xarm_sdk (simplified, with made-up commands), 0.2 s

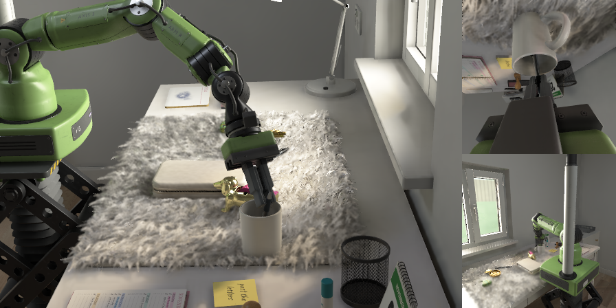R 570 -323 123, 28 -57 -77, 90 44 0, 10. Camera 601 -1466 697, -7 92 -39, 100 6 -5
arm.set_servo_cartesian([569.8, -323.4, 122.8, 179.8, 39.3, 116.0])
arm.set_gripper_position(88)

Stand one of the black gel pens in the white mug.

arm.set_servo_cartesian([568.4, -322.6, 116.8, 179.9, 39.1, 116.0])
arm.set_gripper_position(205)
